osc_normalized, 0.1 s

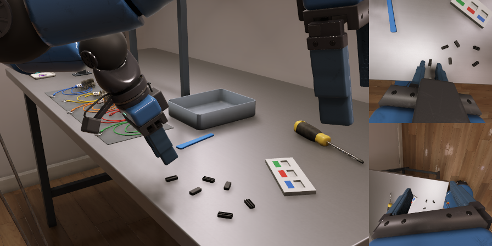R 640 -153 249, 17 3 -98, -57 -81 -12, 94. L 395 120 60, 35 22 -91, 53 -85 0, 28. Camera 510 -566 368, -10 93 -34, 99 10 -4

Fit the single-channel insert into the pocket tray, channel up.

[0.000, 0.000, 0.000, 0.000, 0.000, 0.000, -1.00, 0.021, 0.006, -0.039, 0.000, 0.000, 0.000, 0.40]
